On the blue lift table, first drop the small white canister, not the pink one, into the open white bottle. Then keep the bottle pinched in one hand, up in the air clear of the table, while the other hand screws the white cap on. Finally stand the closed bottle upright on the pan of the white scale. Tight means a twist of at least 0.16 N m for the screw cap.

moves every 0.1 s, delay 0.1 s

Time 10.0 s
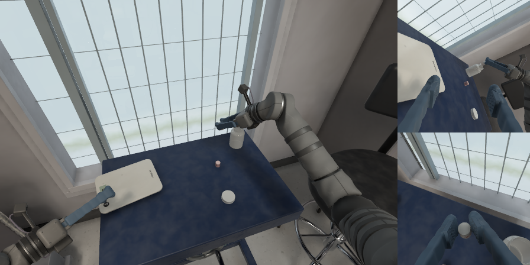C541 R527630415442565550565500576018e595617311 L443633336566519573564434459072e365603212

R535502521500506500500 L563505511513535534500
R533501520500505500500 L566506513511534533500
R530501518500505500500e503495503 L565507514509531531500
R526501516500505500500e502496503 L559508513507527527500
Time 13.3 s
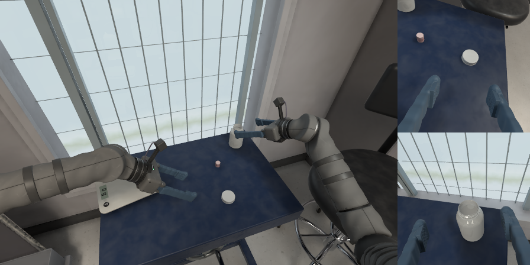C541 R551634410447550569579500561110e601630285 L499642348568572516530493405072e393576289

R507524491511509508500 L551517511501519521500
R505527496511508507500 L549518510501519520500
R503526498510508506500 L545519509501518519500
R501519499 L539517507501516517500
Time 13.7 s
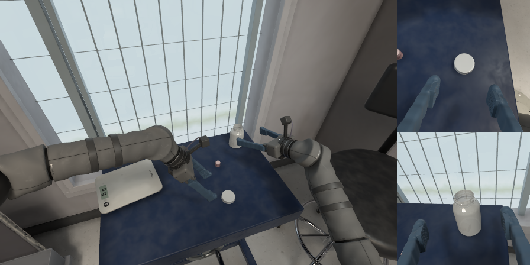C541 R553642407451536579585500553110e592639273 L515648352551586503509498400072e420572302

L532514506502513514500
L520509504502509509500
hold
hold
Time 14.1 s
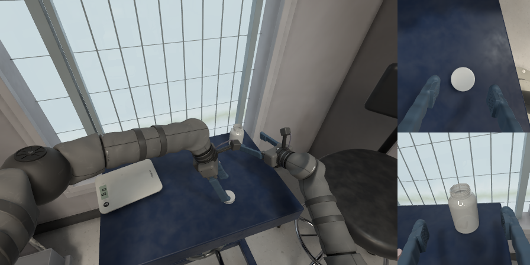C541 R553646406453531582587500550110e589640271 L525652354538592498494500400072e436572305

hold
hold
R495505510 L503506500
R489510520 L506513499
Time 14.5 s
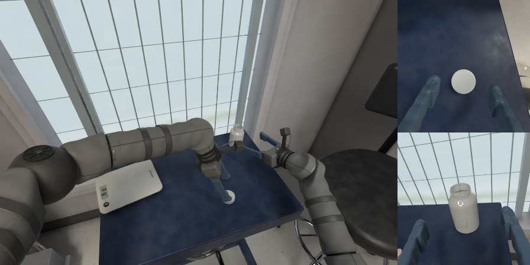C541 R553646407453531582587500550110e589640271 L525652354538593498494500400072e437572305

R483516530e480500527 L509520499
R480519535 L509522499
R479519535 L508521499
R481518533 L508519499
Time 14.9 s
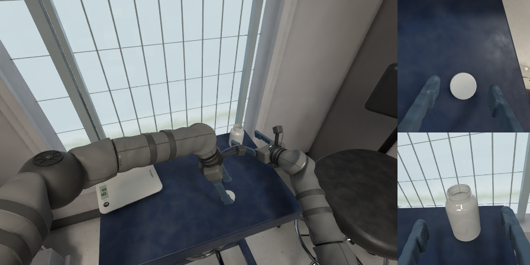C541 R547652418453531582587500550110e582640281 L528659353538593498494500400072e441576305

R485514527 L506516499
R488511521 L505513499
R492507513
L502504500
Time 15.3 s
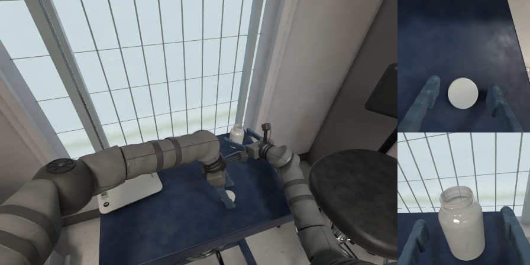C541 R542656425453531582587500550110e578638288 L530664353538593498494500400072e443580304

hold
R500500500500500500460 L500500501500500500470
R500500500500500500460 L500500500
R500500500500500500460
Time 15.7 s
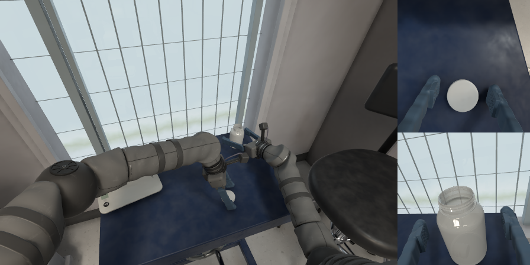C541 R542656426453531582587500550110e577638289 L530664353538593498494500400071e444580304

hold
R500500500500500500460
R500500500500500500468
hold
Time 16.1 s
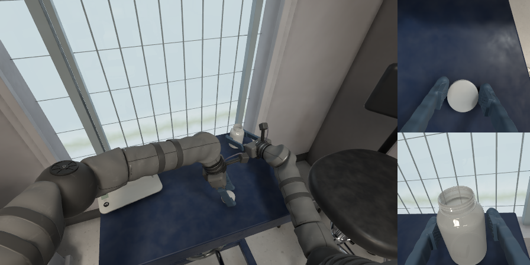C541 R542656426453531582587500550057e577638289 L530664353538593498494500400046e444580304

L500500500500500500495
hold
hold
hold
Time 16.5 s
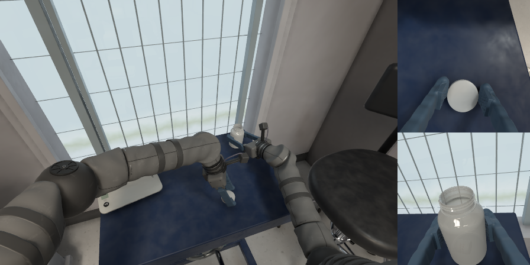C541 R542656426453531582587500550054e577638289 L530664353538593498494500400046e444580304

R500500500500500500493
hold
hold
hold
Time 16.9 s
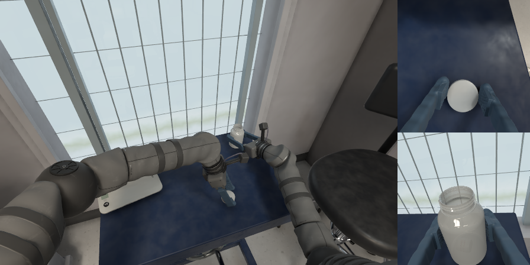C541 R542656426453531582587500550054e577638289 L530664353538593498494500400046e444580304

hold
R500500500500500500504
hold
hold
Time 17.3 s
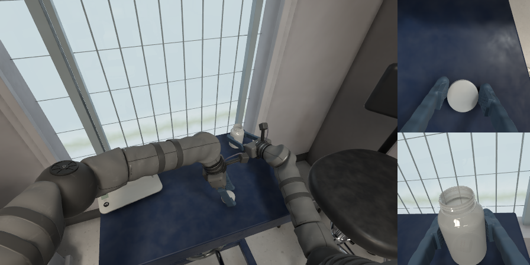C541 R542656426453531582587500550054e577638289 L530664353538593498494500400046e444580304

R495489495500499500500 L498487500
R489478488500498500500 L495472500
R481467479500496500500 L492455500
R474464472500495500500e500506484 L491446498
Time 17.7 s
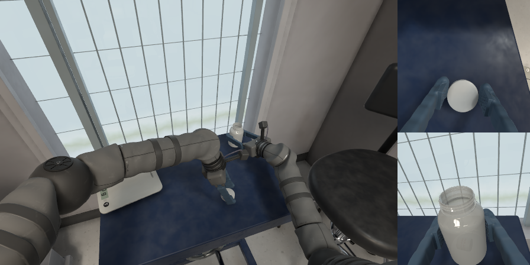C541 R538649422451532581586500552054e578638287 L529655353538593499494501400046e441575305

R467467465501493501500 L490439498
R461473458500492501500 L489435498499499500500
R457483454500491500500 L484435498
R454490451500491500500 L478437497
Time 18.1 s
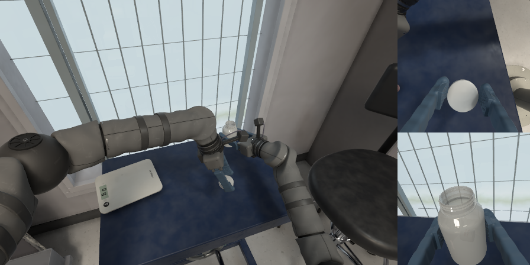C541 R525640408444532577581500559054e578641280 L525634352538593499495501400046e433562306

R453496451500490500500 L466443496
R452498450500490501500e493508472 L457451495499499500500
R453498450500490500500e492507473 L446464494
R453499450500490500500 L439476493
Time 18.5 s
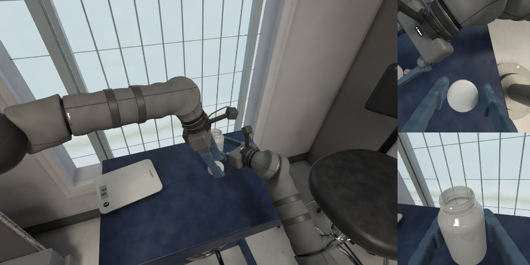C541 R510640391436531570574500567054e576644270 L510618351538593499496500400046e420551304

R453499450500490500500 L435488492499499500500
R454498450500490500500 L433497492
R453498450500490500500 L437503492500498501500
R453499450500490500500 L442505492
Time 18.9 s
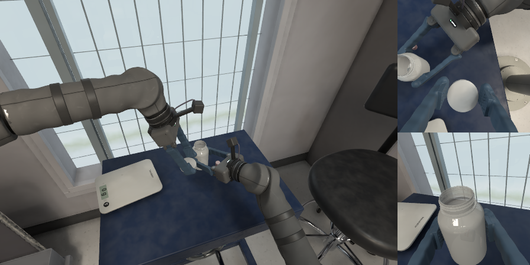C541 R497639377430532564568499574054e574645262 L491616349538593500497501400046e401549297

R453499450500490501500e488503477 L452505494
R454499450500491501500 L461503495
R457498453500491500500 L475502497499500500500
R460499456500492500500
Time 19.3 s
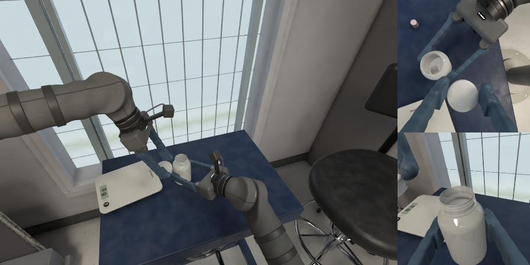C541 R481639360424531557560500580054e569646254 L477617347538593500498501400046e391550290

R466499463500492500500
R472500469499494500500
R483499481500496500500
R491499490
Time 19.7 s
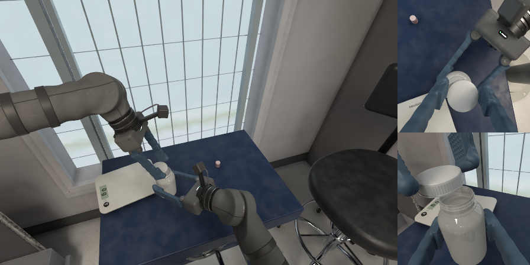C541 R471639349420532551554500584054e567647250 L476618346537593499498500400046e390550290

hold
hold
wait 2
L500504500
L500507500
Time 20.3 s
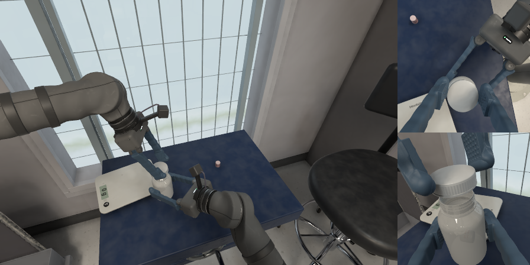C541 R471638348420531551553500585054e567647250 L476618347537593499498500400046e390550290

L500510500
L500510500
L500510500
L500510500
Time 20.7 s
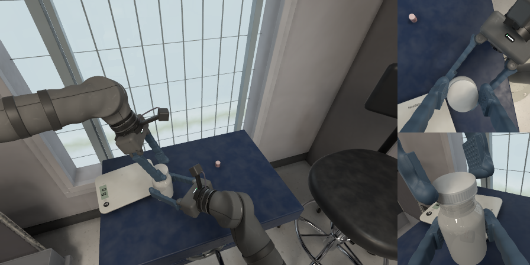C541 R471639348420531551553500585054e567647250 L476621347537593499498500400046e391552290

hold
hold
hold
R500499500500498500500 L500501499500516500500
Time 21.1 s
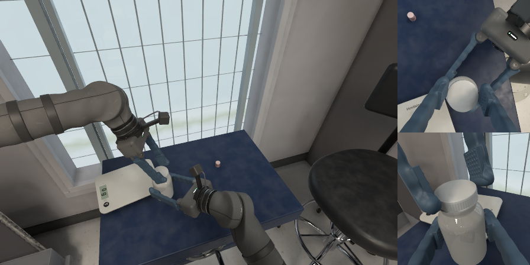C541 R471639349420531551553500585054e567647250 L476623347538593499498500400046e391553290

R500499500500496500500 L499501497500533500500
R500500500500494500500 L499502496500553500500
R500500499500493500500 L498502495500564500500
R500499499500492500500 L497502495500571500500
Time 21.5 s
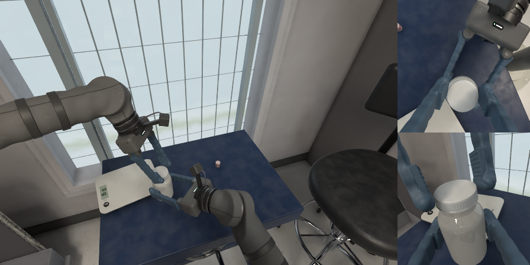C541 R470639348417532547549500587054e570646254 L476623346533593482453500412046e398557295

R500499499500492500500 L497501496500573501500
R500499499500492500500 L496501497500574500500
R500499499500492500500 L495502498500574500500
R500500499500492500500 L494502499500574500500
